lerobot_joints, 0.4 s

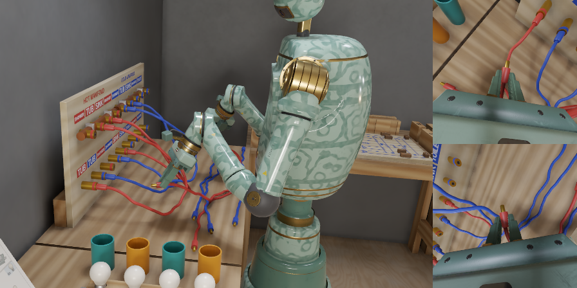R joints 2 13 -27 143 44 -148 136, 347 -205 966, 49 -20 -85, -75 -60 -29, 15. L joints 15 17 -35 125 43 -134 107, 420 175 936, 50 18 -85, 39 -92 4, 15. Torso joints 394. Base. Camera 165 1324 1460, 9 -94 -32, -99 -11 6
{"right_j1.pos": 1.6, "right_j2.pos": 12.7, "right_j3.pos": -27.1, "right_j4.pos": 142.7, "right_j5.pos": 43.9, "right_j6.pos": -148.2, "right_j7.pos": 136.3, "right_grip.pos": 14, "left_j1.pos": 15.3, "left_j2.pos": 16.8, "left_j3.pos": -34.7, "left_j4.pos": 125.2, "left_j5.pos": 42.8, "left_j6.pos": -133.7, "left_j7.pos": 106.9, "left_grip.pos": 14, "t1.pos": 394.0, "forward.pos": 0.0, "left.pos": 0.0, "turn_left.pos": 0.0}

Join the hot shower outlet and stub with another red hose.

{"right_j1.pos": 17.4, "right_j2.pos": 10.5, "right_j3.pos": -36.4, "right_j4.pos": 132.1, "right_j5.pos": 49.4, "right_j6.pos": -138.9, "right_j7.pos": 126.9, "right_grip.pos": 0, "left_j1.pos": 28.5, "left_j2.pos": 18.4, "left_j3.pos": -28.9, "left_j4.pos": 121.7, "left_j5.pos": 63.7, "left_j6.pos": -137.3, "left_j7.pos": 89.8, "left_grip.pos": 0, "t1.pos": 394.0, "forward.pos": 0.1, "left.pos": 0.0, "turn_left.pos": 0.0}
